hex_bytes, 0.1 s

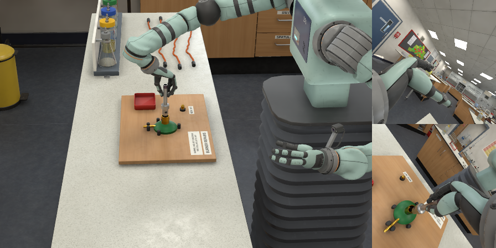R -58 981 1878, 0 100 0, 96 0 28, 4, tips 13 30 104, 21 45 105, 5 49 105. L 227 788 1234, -95 -11 29, 25 30 92, 81, tips 13 10 103, 18 -89 104, 3 -89 105. Base. Camera 1145, 1 51 86, 100 -1 0

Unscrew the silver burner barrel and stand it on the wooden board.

7857FD7F97F48029FEFFF800800800800800800800800800800800800800800800000800800800800800800800800800800800800
